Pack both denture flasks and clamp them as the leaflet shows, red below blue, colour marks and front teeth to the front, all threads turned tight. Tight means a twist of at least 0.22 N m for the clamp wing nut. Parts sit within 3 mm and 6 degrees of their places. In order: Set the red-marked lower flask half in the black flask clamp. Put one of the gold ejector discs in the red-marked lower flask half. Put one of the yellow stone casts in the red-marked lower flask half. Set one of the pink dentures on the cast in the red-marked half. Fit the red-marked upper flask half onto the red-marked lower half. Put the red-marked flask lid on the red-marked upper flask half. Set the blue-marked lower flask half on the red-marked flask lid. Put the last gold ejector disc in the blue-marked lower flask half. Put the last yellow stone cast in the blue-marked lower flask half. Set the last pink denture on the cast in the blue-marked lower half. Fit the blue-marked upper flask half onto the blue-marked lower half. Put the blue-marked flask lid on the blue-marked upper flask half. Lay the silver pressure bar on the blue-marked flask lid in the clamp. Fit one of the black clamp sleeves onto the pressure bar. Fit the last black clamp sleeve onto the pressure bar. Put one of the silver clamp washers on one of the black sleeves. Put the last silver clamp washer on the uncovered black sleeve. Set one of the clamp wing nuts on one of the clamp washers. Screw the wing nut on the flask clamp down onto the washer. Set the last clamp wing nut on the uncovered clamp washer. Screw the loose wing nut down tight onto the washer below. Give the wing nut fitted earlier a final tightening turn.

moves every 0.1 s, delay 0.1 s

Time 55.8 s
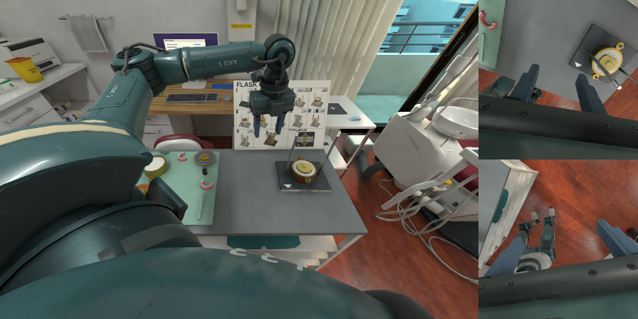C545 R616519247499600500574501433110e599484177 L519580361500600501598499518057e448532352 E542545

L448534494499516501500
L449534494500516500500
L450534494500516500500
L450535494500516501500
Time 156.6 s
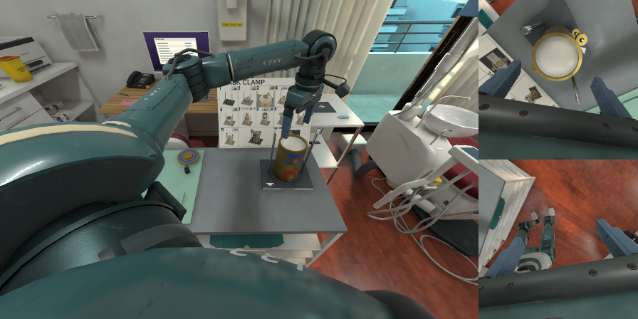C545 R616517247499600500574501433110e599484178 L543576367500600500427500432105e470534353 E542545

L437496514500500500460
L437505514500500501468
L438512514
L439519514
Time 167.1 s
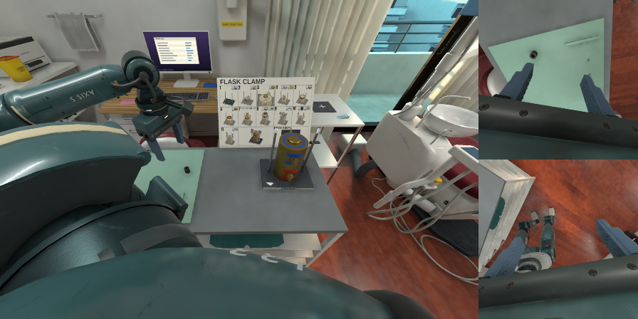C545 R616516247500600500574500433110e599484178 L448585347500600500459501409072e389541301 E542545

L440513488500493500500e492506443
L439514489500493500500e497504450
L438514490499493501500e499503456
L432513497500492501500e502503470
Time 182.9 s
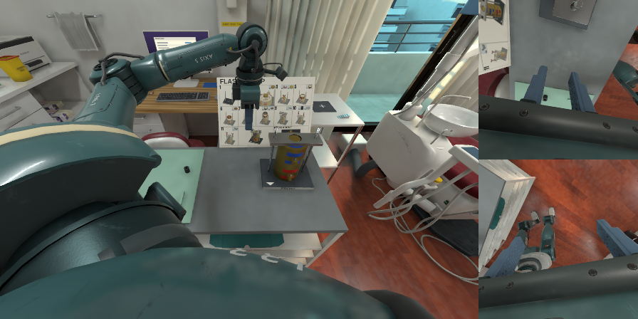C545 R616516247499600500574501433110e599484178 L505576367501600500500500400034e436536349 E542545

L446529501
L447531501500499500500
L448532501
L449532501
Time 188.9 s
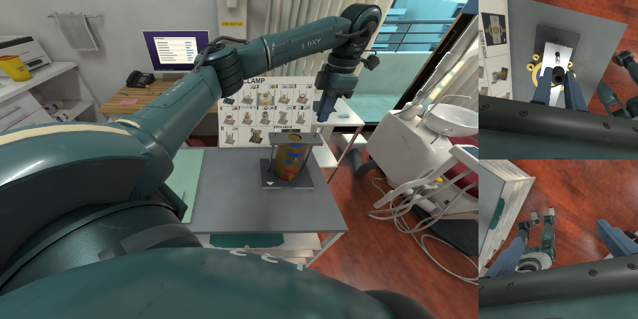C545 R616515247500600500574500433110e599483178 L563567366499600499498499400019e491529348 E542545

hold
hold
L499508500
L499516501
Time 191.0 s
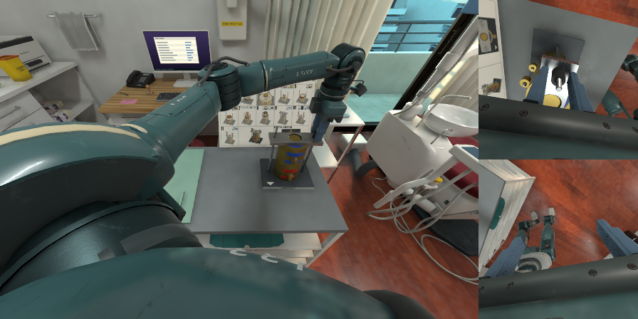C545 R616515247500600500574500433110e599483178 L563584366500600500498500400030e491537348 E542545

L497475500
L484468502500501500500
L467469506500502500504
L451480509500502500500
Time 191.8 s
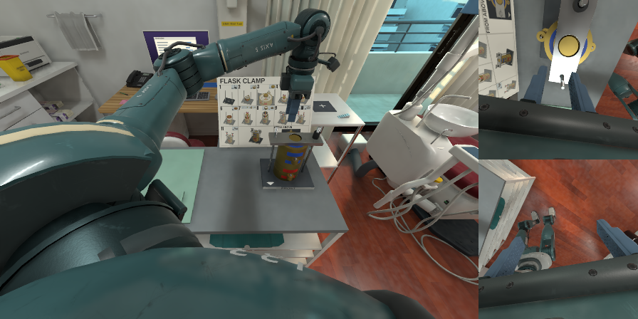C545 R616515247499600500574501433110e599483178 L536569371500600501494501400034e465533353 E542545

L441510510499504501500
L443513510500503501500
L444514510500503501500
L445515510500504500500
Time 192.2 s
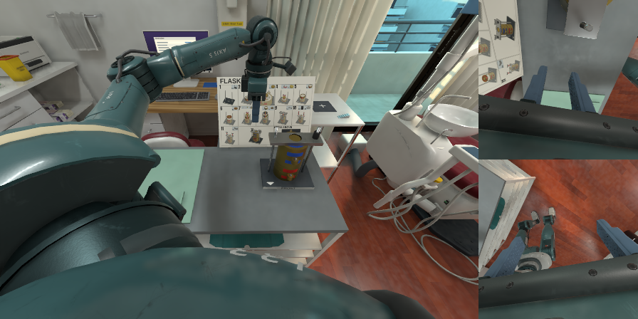C545 R616515247499600500574501433110e599483178 L511573375500600501488501401034e441536351 E542545

L445516510500504500500
L446517509500504501500
L447517509500504501500
L446516510500503500500
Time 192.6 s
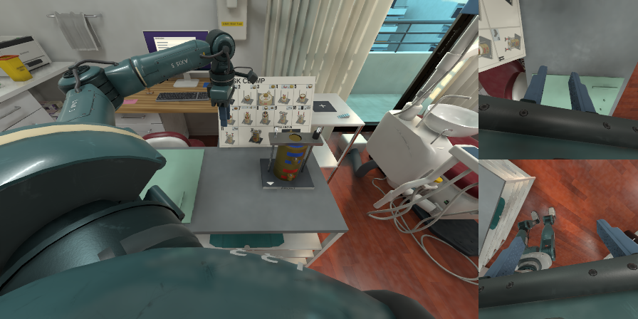C545 R616515247499600500574501433110e599483178 L487580379500600501482501402034e422538342 E542545

L445516509500503500500
L445516509500504500500
L446516509500504501500
L446517510500503501500
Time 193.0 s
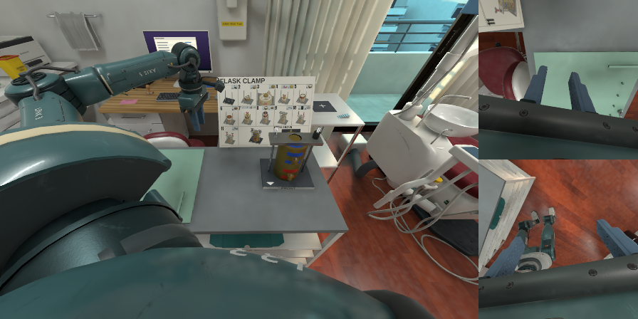C545 R616515247499600500574501433110e599483178 L463588383501600500477501403034e408538331 E542545

L446517510500503500500
L446516509500504500500
L446516509500504500500e488499486
L446516509500503500500e491501489
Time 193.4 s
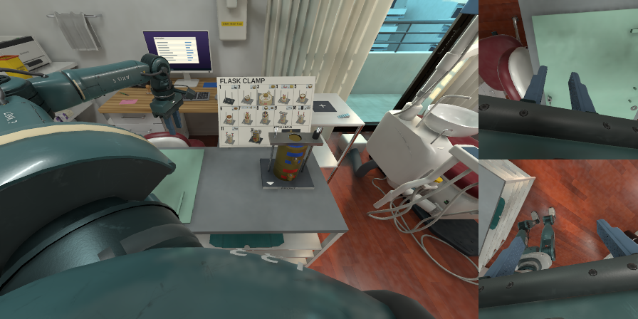C545 R616515247500600500574501433110e599483178 L439595387500600500472500404034e400535323 E542545

L446516510501503501500
L447516509501504501500
L446516509500504500500
L446516509500504500500
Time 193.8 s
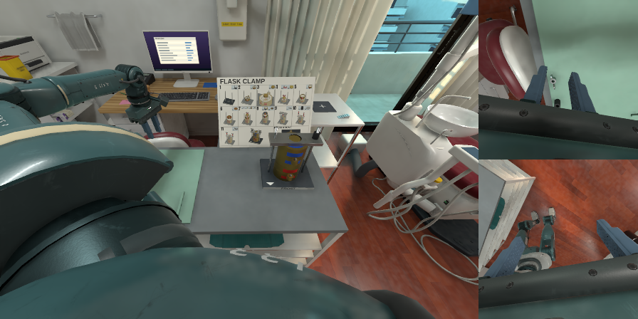C545 R616516247500600500574500433110e599484178 L416603391500600500466500406034e398536319 E542545

L448516509500504501500
L452515508500503501500
L459512507501503500500
L477507505
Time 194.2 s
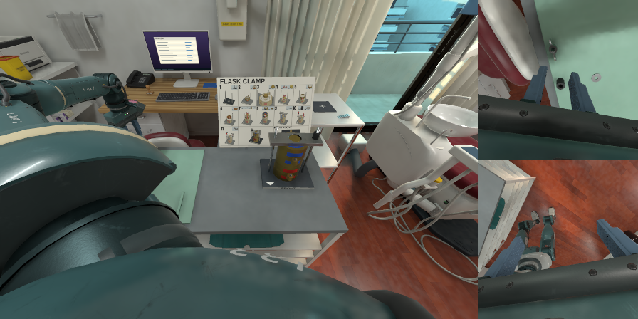C545 R616516247500600500574501433110e599484178 L392610395500600500462500408034e400537323 E542545

L492502502
L500500501500500501500
hold
L501500500 B499501500
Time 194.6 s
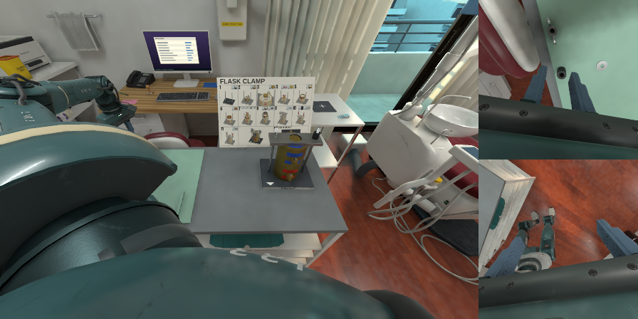C545 R616516247500600500574501433110e599484178 L386611396500600500460500408034e402538325 E542545

B496505500
B490511501
B486514501
B489512501
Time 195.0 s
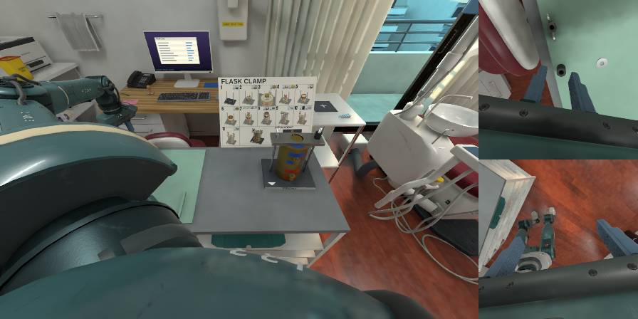C545 R616516247499600500574501433110e598484178 L386611396500600500460500408034e401537325 E542545

hold
hold
hold
hold
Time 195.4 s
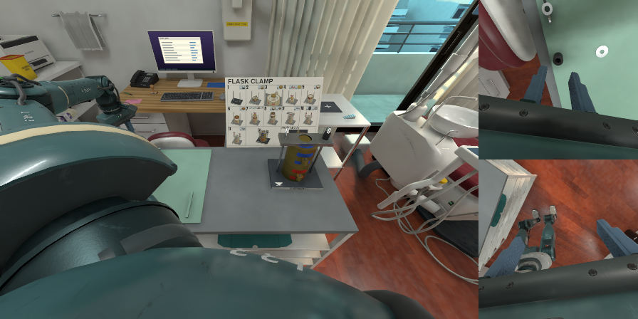C545 R616516247500600500574500433110e599484178 L386611396500600500460500408034e402537325 E542545

hold
hold
hold
hold
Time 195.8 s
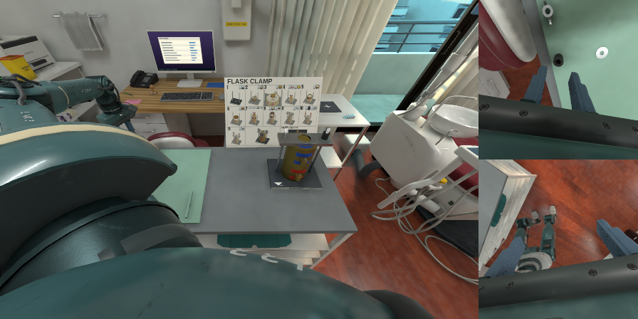C545 R616516247500600500574500433110e599484178 L387611396500600500460500408034e402538325 E542545

hold
hold
L499513500
L499526500
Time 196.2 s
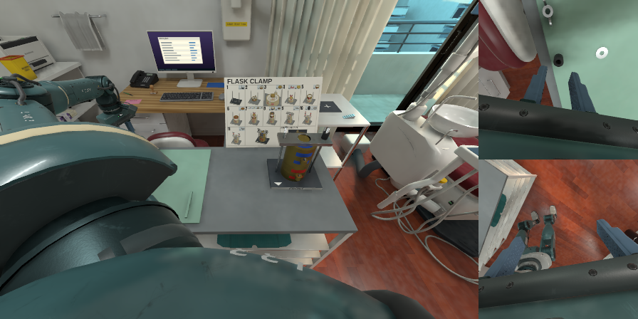C545 R616516247500600500574500433110e599484178 L386611396500600500460500408034e402538325 E542545

L499532501
L499530501
L499523500
L500516500
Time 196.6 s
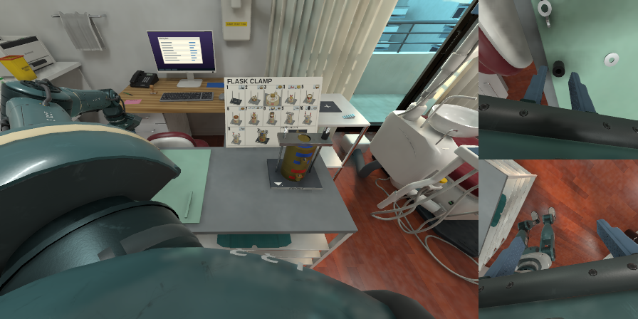C545 R616516247500600500574500433110e599484178 L386624396500600500460500408034e406540329 E542545

L500508500
hold
hold
L500500500500500500480
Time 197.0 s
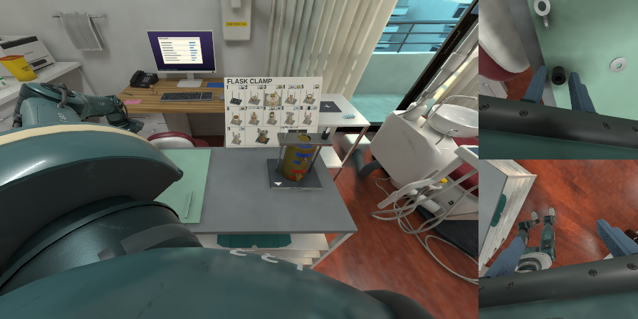C545 R616516247500600500574500433110e599484178 L386628396500600500460500408034e408542331 E542545

hold
hold
hold
hold
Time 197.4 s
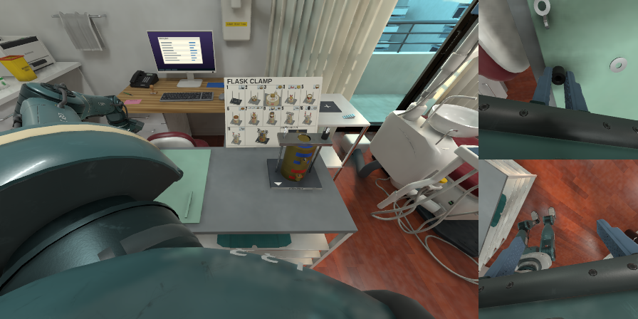C545 R616516247500600500574500433110e599484178 L386628396500600500460500408019e408542331 E542545

hold
L500486500
L501470500
L503455498
L509446497
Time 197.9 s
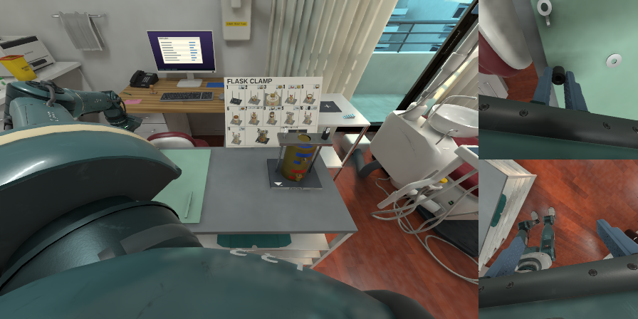C545 R616516247500600500574500433110e599484178 L386622396500600500460500408019e405540329 E542545

L525449495499499499500
L542458492
L554469489499499500500e490497486
L560476488500498500500e494500491
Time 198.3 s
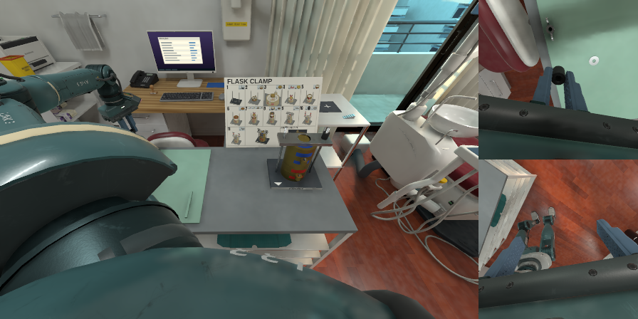C545 R616516247500600500574500433110e599484178 L396601394500600500461500408019e398535320 E542545

L562480488e499501499
L562481487499498499500
L563481488
L563481488499499499500
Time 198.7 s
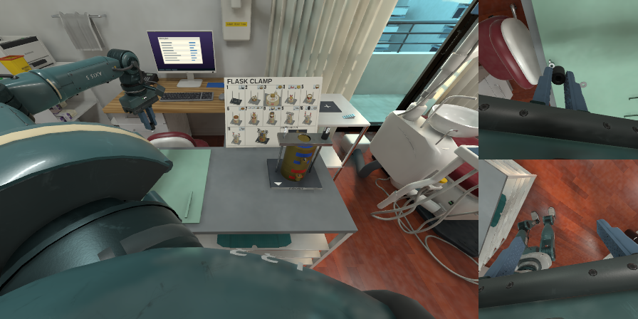C545 R616516247500600500574500433110e599484178 L422591389500600501463501407019e397535318 E542545

L563481487499499500500
L562481487499498500500
L562481488
L561480488499499499500
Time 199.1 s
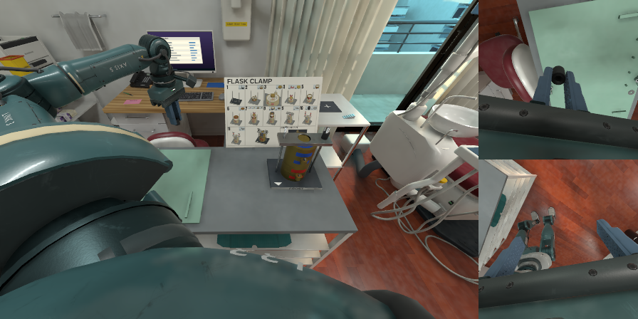C545 R616516247500600500574500433110e599484178 L449582384499600500466500406019e402536325 E542545

L561480488500498499500
L561481488
Re500500500 L561482488499499500500e539499528
L561484488499499500500
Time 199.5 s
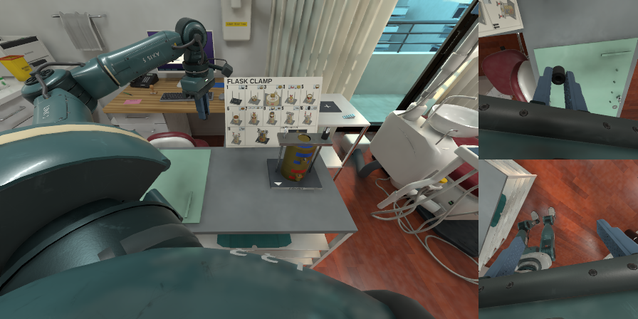C545 R616516247500600500574500433110e599484178 L476573379500600501468501405019e415538338 E542545

L560486488500498500500
L559490488
L559494488500499499500e547493516
L559497488500499499500e546487512
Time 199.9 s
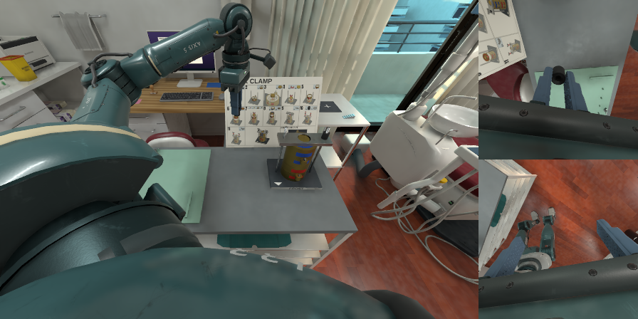C545 R616516247500600500574500433110e599484178 L502567373499600500470500405019e436536349 E542545

L558499488
L555501489500499500500
L547503491e540492502
L535503493500499499500e530490500
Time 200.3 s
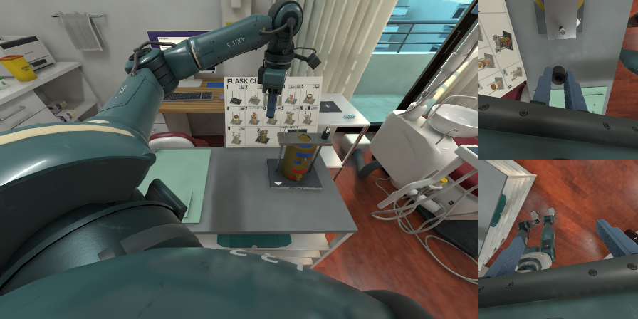C545 R616515247500600500574500433110e599483178 L527566369499600500471500404019e457532353 E542545

L518501496
L505500499
hold
L500500500
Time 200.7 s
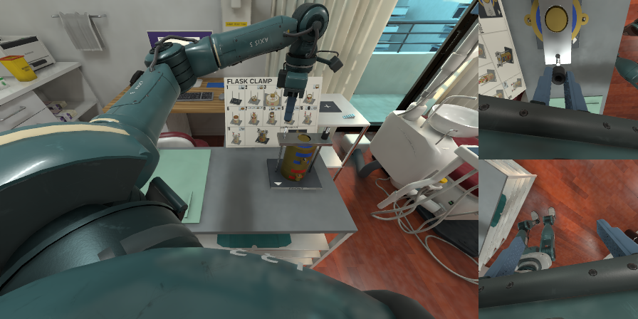C545 R616516247500600500574500433110e599484178 L537567367500600500472500404019e465530353 E542545

L500501500
L500508500
L501515500
L501518500
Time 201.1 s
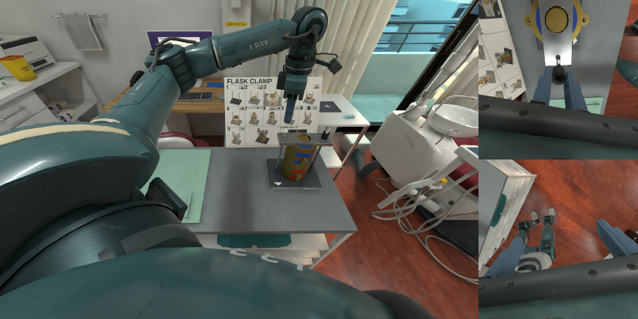C545 R616516247500600500574500433110e599484178 L537569367500600500472500404019e465531353 E542545

L500518500
L500518500
L500517500
L500516500
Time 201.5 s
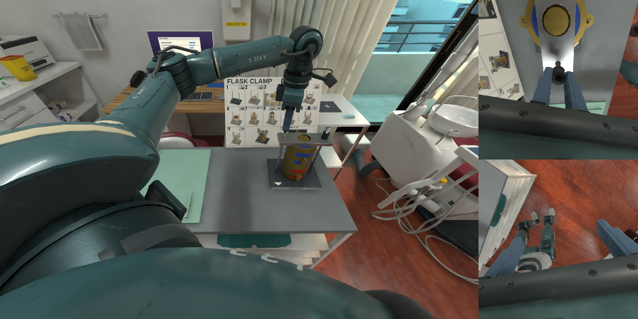C545 R616516247500600500574500433110e599484178 L537577367500600500472500404019e464534354 E542545

L499515500
L500512500
L500509500
L500506500
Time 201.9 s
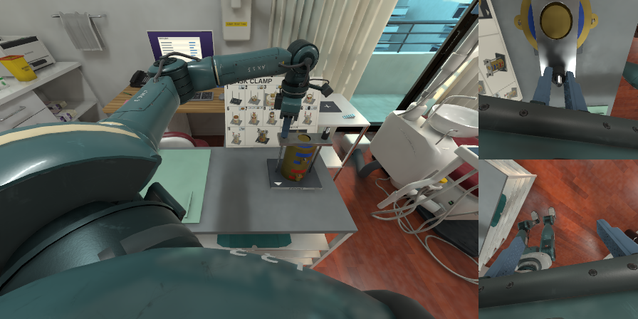C545 R616516247500600500574500433110e599484178 L537583366500600500472500404019e464537354 E542545

hold
hold
L500501500500500501511
hold
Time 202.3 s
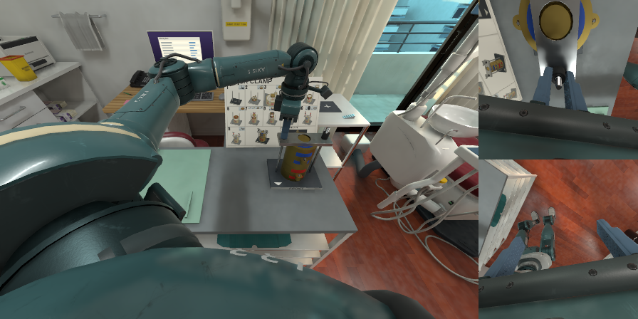C545 R616516247500600500574500433110e599484178 L537584367500600500472500404020e463537354 E542545

hold
hold
L500492500
L500481500
